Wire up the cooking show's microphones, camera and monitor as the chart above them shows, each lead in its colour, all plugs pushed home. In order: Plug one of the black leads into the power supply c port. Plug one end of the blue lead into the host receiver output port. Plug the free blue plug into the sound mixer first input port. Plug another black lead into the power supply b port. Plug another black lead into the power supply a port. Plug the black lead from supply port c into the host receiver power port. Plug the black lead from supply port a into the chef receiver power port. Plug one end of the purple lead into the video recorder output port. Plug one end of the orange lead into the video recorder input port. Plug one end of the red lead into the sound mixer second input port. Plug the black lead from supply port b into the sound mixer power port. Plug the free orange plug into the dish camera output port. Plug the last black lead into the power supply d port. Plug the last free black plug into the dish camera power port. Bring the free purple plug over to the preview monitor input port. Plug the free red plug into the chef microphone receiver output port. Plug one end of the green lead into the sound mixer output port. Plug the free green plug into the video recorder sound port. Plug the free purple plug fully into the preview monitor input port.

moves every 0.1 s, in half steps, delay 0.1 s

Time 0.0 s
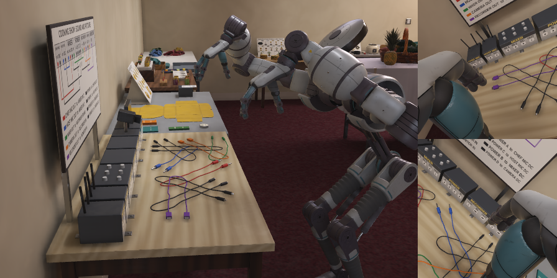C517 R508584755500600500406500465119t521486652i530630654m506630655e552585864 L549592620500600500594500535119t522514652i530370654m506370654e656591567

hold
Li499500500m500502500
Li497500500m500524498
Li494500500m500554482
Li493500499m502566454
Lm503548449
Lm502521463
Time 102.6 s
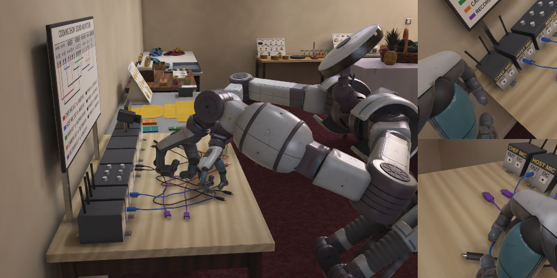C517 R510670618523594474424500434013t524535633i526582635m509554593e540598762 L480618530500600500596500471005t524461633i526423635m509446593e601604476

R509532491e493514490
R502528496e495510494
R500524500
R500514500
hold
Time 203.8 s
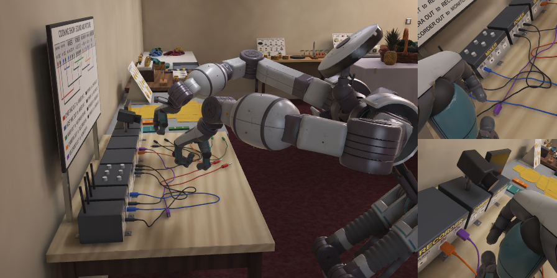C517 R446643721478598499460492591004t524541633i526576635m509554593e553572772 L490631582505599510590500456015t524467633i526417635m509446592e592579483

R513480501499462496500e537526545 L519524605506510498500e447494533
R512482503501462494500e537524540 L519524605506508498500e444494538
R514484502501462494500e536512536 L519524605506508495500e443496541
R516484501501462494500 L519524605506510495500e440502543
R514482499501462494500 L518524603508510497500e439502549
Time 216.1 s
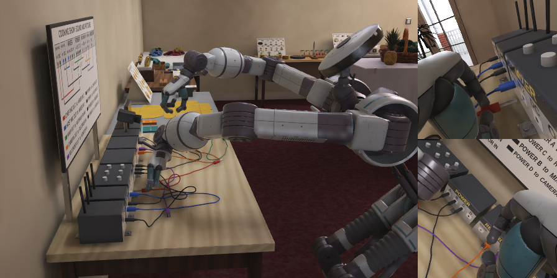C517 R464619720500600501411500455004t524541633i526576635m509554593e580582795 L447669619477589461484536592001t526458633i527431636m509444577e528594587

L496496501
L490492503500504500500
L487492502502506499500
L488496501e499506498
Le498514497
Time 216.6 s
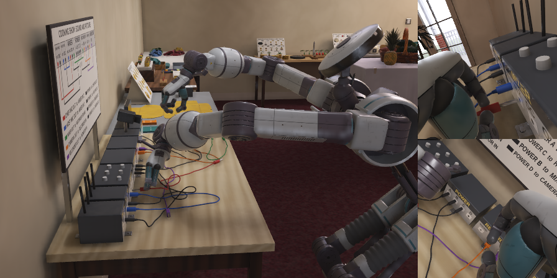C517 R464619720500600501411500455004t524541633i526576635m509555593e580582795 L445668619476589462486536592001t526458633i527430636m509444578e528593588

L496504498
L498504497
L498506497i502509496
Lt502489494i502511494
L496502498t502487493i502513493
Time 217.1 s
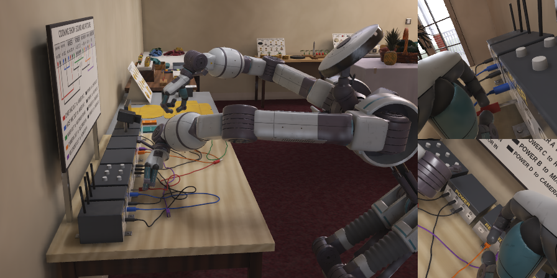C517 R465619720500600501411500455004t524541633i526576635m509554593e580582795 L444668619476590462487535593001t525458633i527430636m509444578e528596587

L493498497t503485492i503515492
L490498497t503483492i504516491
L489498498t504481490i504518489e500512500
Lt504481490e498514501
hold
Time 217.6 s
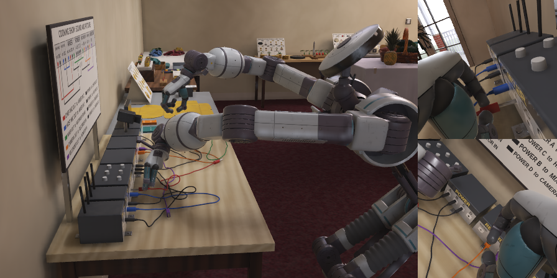C517 R465619720500600501411500455004t524541633i526576635m509554593e580582795 L443668619476589463487535593000t525458633i527431635m509444578e527596587

hold
hold
L500500497
hold
L495502496500498500500
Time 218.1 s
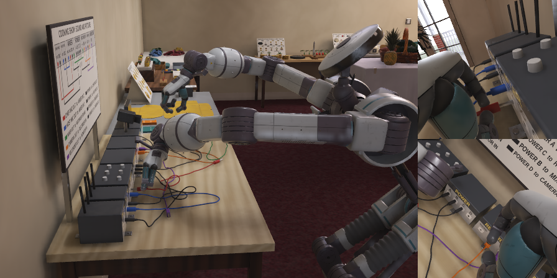C517 R465619720500600501411500455004t524541633i526576635m509554593e580582795 L443668619476589462487536593000t525458633i527431635m509444578e527597587

L488502494
L485500493
L483500493e499516506
L481502494500498500500e498520511
L484504495500496500500
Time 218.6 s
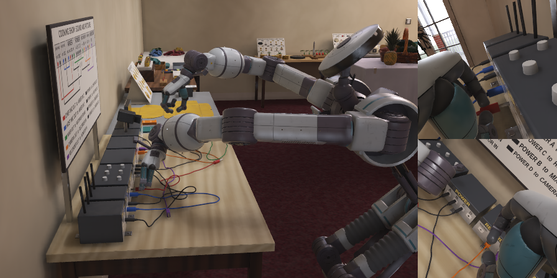C517 R465619720500600501411500455004t524541633i526576635m509554593e580582795 L440668618476589462487536593000t525458633i527431635m509444578e527599588

L486502495498494501500
L488504494500494500500
L486504495500494500500
L484504495500494500500
L484504495500494500500
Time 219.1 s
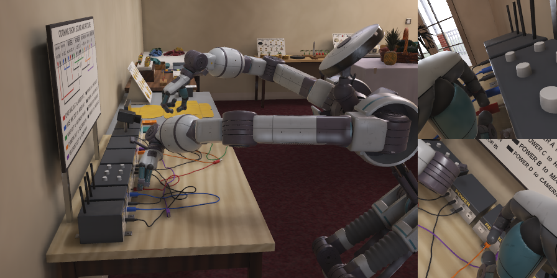C517 R465619720500600501411500455004t524541633i526576635m509554593e580582795 L439668618477589461484536592000t524458632i527431635m509444578e527601591

L485504493
L488504494
L488504494
L488504494
L487504492
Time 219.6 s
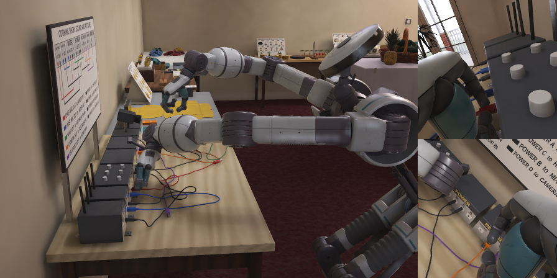C517 R465619720500600501411500455004t524541633i526576635m509555593e580582795 L437668618478589461482536592000t524458632i527431635m509444578e528602594

hold
hold
L499502496
L506500498e500486497
L508500497
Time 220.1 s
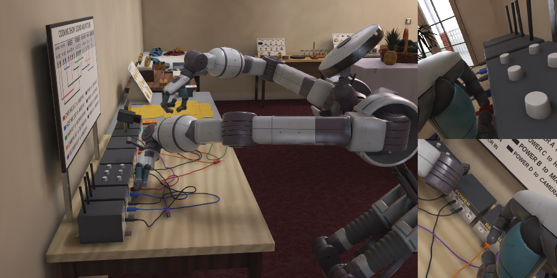C517 R465619720500600501411500455004t524541633i526576635m509554593e580582795 L437668618478589461482536592000t524458632i527431635m509444578e528603594

hold
hold
hold
Lt503485492i503513493
Lt501495498i501505498
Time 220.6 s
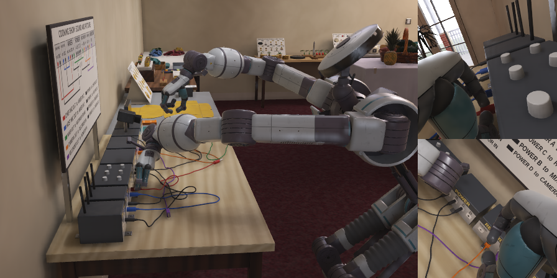C517 R464619720500600501411500455004t524541633i526576635m509555593e580582795 L437668618478589461482536592001t525458633i527431635m509444578e528601594

Lt499500500i499500500
Lt499501500i498499500
Li499498500
Lt499500500
Lt500502500i499497500
Lt499505500i498492500m500501504
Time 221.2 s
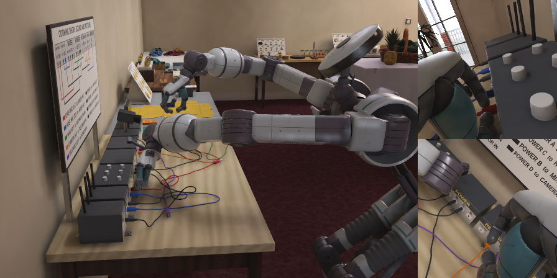C517 R464619720500600501411500455004t524541633i526576635m509554593e580582795 L437668618478589461482536591004t525461633i528429635m509444578e528601594

Lt499505500m500501507
Li499495500m500500507
Lt499500500m500500507
Lt500497500m500500507
Lt500496500m499501506
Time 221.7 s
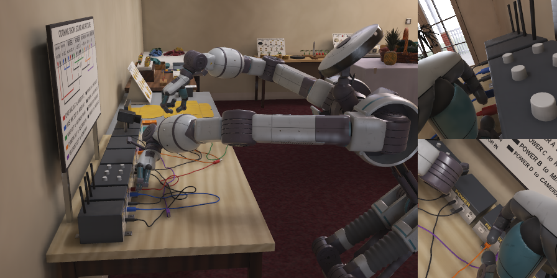C517 R464619720500600501411500455004t524541633i526576635m509555593e580582795 L438668618478589461481536591012t524466633i526422636m509444586e528601594

hold
Lm500501502
Rt500498500i500502500 L501498502
R497506507497508500500t500494500i499505500 L505484506e501482502
R496512515497516500500i499505500 L511464515500502500500e501462502
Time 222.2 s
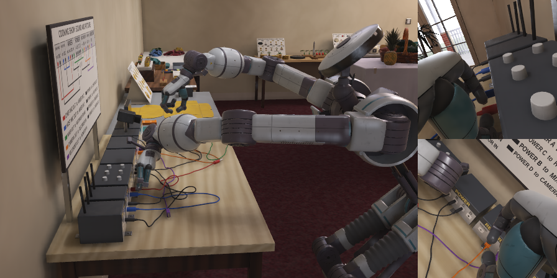C517 R464619720500600500411500455005t524540634i526577635m509555593e580582795 L438668618479589461481536591008t524462633i526421636m509446593e528601594

R495518524496524498500 L524444520e503434500
R493520527494530499500 L536434516500504500500e506414488
R491524531494534499500i500501500 L541432495503512498500
R492526533494536499500 L542436469506524495500
R491526531494538499500 L536444447508532494500
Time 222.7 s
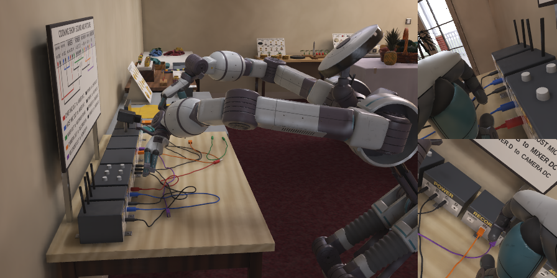C517 R462625727501600495402500479013t524535633i526582635m509555593e582584797 L445653620476590463488535593008t524462633i526421636m509446593e529584590

R492526530496538501500 L529454437508536494500
R492524533494538502500e509502506 L525462435507536493500e535440378
R491524536494538502500 L525466435507536493500e541442383
R491524536494536502500 L525470435507536493500
R492526533494536502500 L525476435507536493500
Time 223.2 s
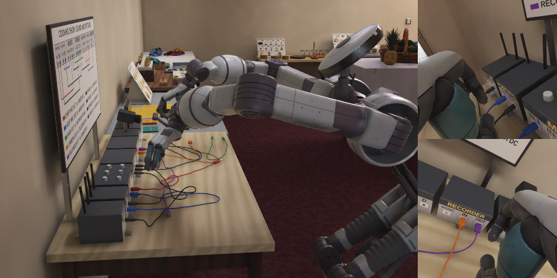C517 R460631735499599489401500513013t524535633i526582635m509555593e585585798 L452643605470593477520530593008t524462633i526421636m509446593e536567559

R491524531494538502500 L525478435506536491500e553486380
R491524531496538501500 L523480436506536491500
R492522530495536504500 L523482436504538492500
R494522532495536504500 L521480438504538492500
R495524534495538504500 L524480438504536492500
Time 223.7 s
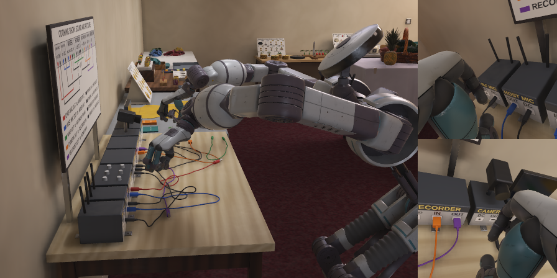C517 R458637743492598484410500545013t524535633i526582635m509555593e586588799 L458637589472595490552524582008t524462633i526421636m509446593e550562529

R492524533495538504500e493498497 L524482438504536492500e571526397
R491524531496536505500 L521482438501538492500e575530399
R491522531498536504500 L520484436503538490500e577524409
R492524530498538504500 L521480438501536492500e580514420
R494526532496538505500 L521482438501536492500e576530425
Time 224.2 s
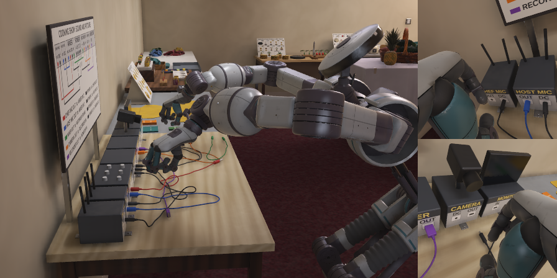C517 R455643751484597484430500572013t524535633i526582635m509555593e585588799 L464633574478598500578517561008t524462633i526421636m509446593e569566504

R494526532496538505500 L520484439501538492500e574542429
R491526531497538507500 L519484437500538490500e572542435
R491530529499536506500 L521482438499536491500e570526447
R492532530499536506500 L521482438499536491500e569516455
R494538532499538506500 L521482440500536493500
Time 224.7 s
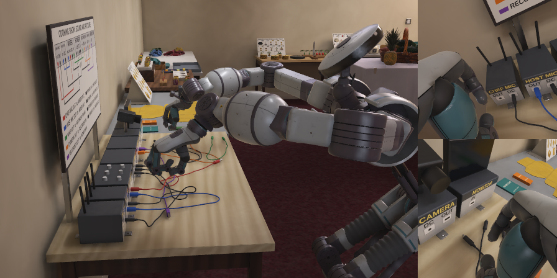C517 R453650760474596488458500591013t524535633i526582635m509555593e581589797 L470628558487599504594511531008t524462633i526421636m509446593e587573487

R494542532499538506500 L519482441499538491500e556528464
R492538526499534506500 L519480441497538492500e546538469
R492534523499528506500 L521482440497536492500e543532474
R496526518501522504500 L523482439495536494500e542516479
R497518512501516502500 L520478443495536494500
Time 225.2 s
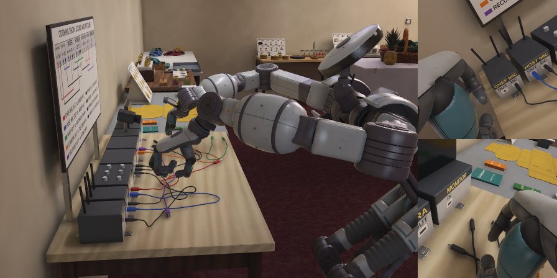C517 R451659767466594495486500599013t524535633i526582635m509555593e575591794 L476624543495600504600505498008t524462633i526421636m509446593e601580478

L518478450495534494500
R498502501 L517484455495530494500
L513488466496522495500
R501500502 L510492476498514497500
L505496489499508498500
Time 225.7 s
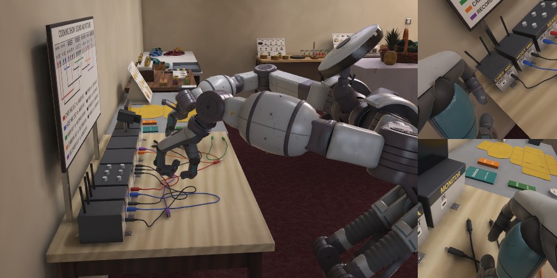C517 R451661768466594497491500600013t524535633i526582635m509555593e573592792 L480619531499600501596501473008t524462633i526421636m509446593e607582475

hold
L500500500
hold
R497502500
R484510499
R470520500
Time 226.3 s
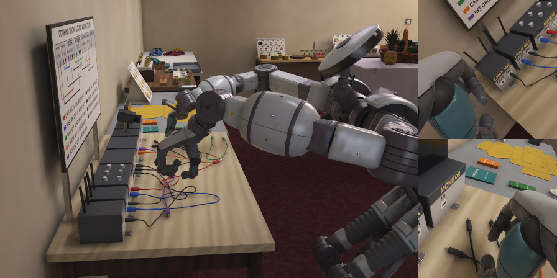C517 R450661769466594497491500600013t524535633i526582635m509555593e573592792 L481619530500600500596500470008t524462633i526421636m509446593e608583475

R456532500
R449538498
R452538498
R462536498500500503500
R477534499e478508484
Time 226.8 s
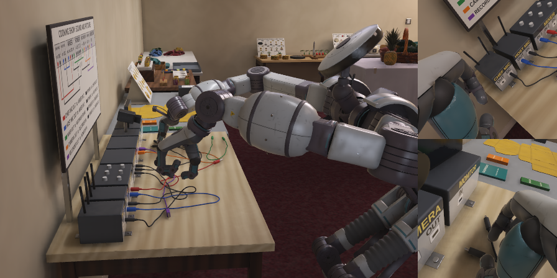C517 R439670768467594497491500600013t524535633i526582635m509555593e564594786 L481619530500600500596500471008t524462633i526421636m509446593e608583475

R488532501e487504489
R496526501
R500522500
R502516499
R500506500
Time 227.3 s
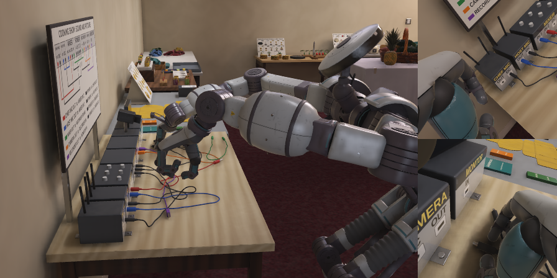C517 R437677768465594497491500600013t524535633i526582635m509555593e561596784 L481619530500600500596500471008t524462633i526421636m509446593e608582475

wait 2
Rt500503500i500496500
Rt500505500i501495500
Ri501495500
Ri501495500
Ri500495500
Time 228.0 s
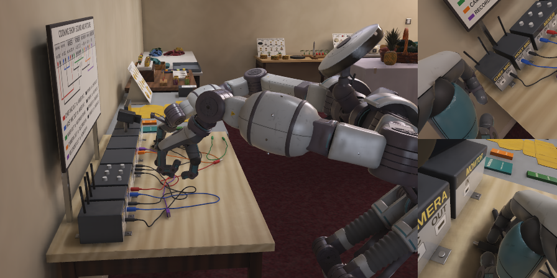C517 R436677768465594497491500600006t525539633i527577635m509555593e561597784 L481619530500600500596500471008t524462633i526421636m509446593e608582475

Ri500495500
Rt499502500i500495500
Rt500503501i501495500
Rt500504501i501495500
Rt500502499i501497498
